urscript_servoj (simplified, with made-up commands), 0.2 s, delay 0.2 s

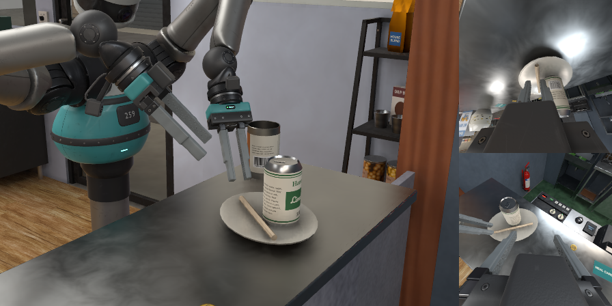R joints -47 109 66 111 -77 58 -173, 468 -219 1418, 59 37 -72, 54 -84 1, 80. L joints 141 11 -136 117 -93 24 70, 426 -52 1309, 47 -34 -81, 60 80 0, 19. Torso joints 504. Camera 997 -873 1679, -56 77 -31, 81 59 1
right: servoj([-0.8134, 1.8960, 1.1573, 1.9413, -1.3411, 1.0121, -3.0209])
right: rq_move(0)
left: servoj([2.4641, 0.1883, -2.3815, 2.0485, -1.6311, 0.4171, 1.2278])
left: rq_move(195)
set_torso([0.504])

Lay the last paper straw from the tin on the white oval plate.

right: servoj([-0.8142, 1.8973, 1.1570, 1.9391, -1.3412, 1.0113, -3.0217])
left: servoj([2.5575, 0.3795, -2.1560, 2.1273, -1.3545, 0.6743, 0.9968])
left: rq_move(26)
